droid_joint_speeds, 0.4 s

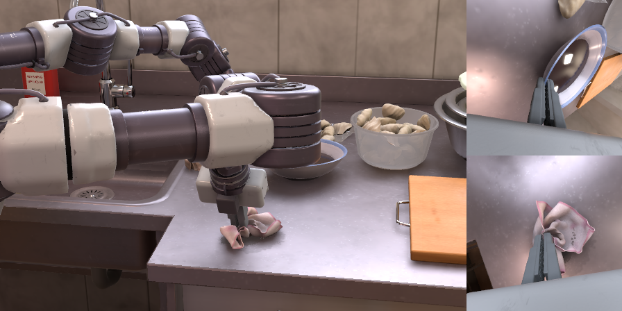R joints 89 21 -98 101 -62 -19 125, 564 -11 4, 33 27 -90, 64 -77 0, 3. L joints 90 14 -118 24 -42 47 154, 763 176 34, 29 -50 -82, 41 -71 57, 2. Torso joints 686. Camera -139 -1018 627, 53 77 -37, 82 -57 -2

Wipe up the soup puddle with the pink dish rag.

[-0.04, 0.22, 0.02, -0.14, 0.18, 0.08, -0.38, 1.00, 0.00, 0.00, 0.00, 0.00, 0.00, 0.00, 0.00, 1.00, 0.000]
